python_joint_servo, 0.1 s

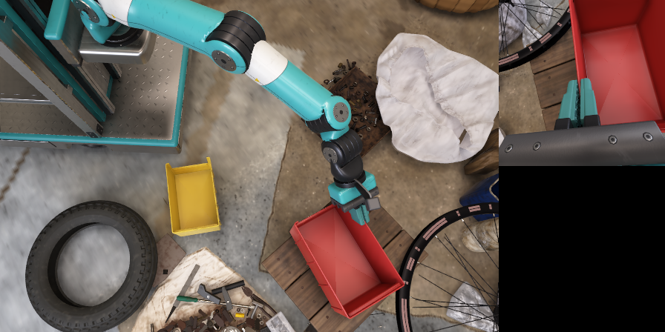R joints 27 75 47 26 12 -165, 842 -538 413, 38 -67 -64, -86 -51 3, 3. Torso joints 206. Camera 579 -689 1229, 0 31 -95, 100 5 1
arm.servo_j([0.470, 1.309, 0.813, 0.450, 0.213, -2.879])
arm.gripper.move(0.003)
torso.move(0.206)

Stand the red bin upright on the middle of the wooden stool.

arm.servo_j([0.470, 1.311, 0.812, 0.450, 0.214, -2.879])
arm.gripper.move(0.036)
